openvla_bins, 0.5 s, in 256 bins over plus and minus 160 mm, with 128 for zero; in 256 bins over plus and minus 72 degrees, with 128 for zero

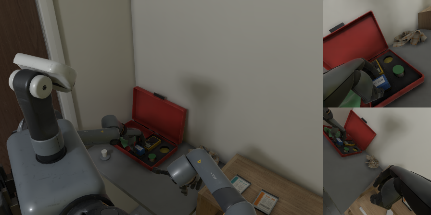R 94 291 1091, 1 82 57, 45 -51 73, 20, tips 17 28 124, 25 66 125, 6 65 125, -14 65 121. L -115 198 1478, 15 86 49, -66 46 -59, 27, tips 17 -27 123, 26 -70 124, 6 -71 124, -14 -65 121. Base. Camera 1855, 0 -82 -57

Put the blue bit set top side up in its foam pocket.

128 128 128 128 128 128 55 128 128 128 128 128 128 128 128 128 128 128 128 127 131 132 129 126 126 33 128 128 128 128 128 128 128 128 128 128 128 128 128 128 128
